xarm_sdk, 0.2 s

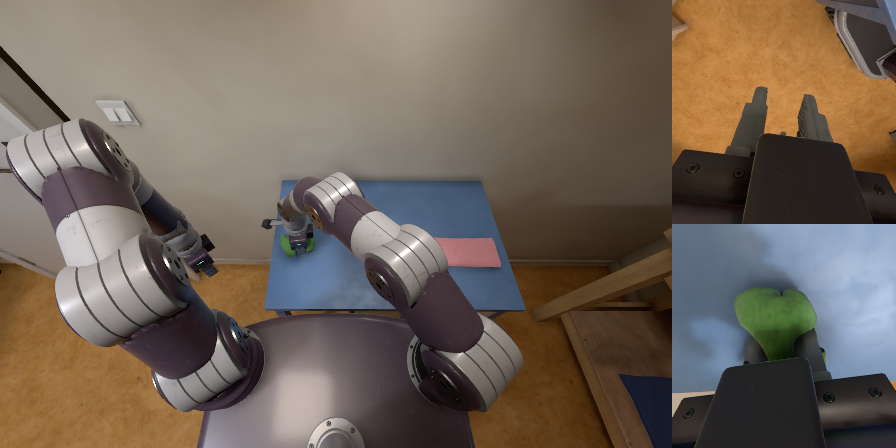R 437 116 814, 0 0 -100, -99 -11 0, 21. L 324 356 916, 1 0 -100, -76 -64 0, 33. Base. Head 0 58. Camera 11 2 1640, 53 0 -85, 0 -100 0
right.set_servo_cartesian([437.4, 116.3, 813.9, 179.8, -0.1, -83.7])
right.set_gripper_position(194)
left.set_servo_cartesian([323.6, 356.5, 916.2, -179.7, -0.3, -49.8])
left.set_gripper_position(296)
base.move(0.0, 0.0, 0.0)
head.move(0.0, 58.0)

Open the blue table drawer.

right.set_servo_cartesian([437.3, 116.2, 814.9, 179.7, -0.1, -83.7])
right.set_gripper_position(103)
left.set_servo_cartesian([323.7, 356.5, 916.2, -179.7, -0.3, -49.8])
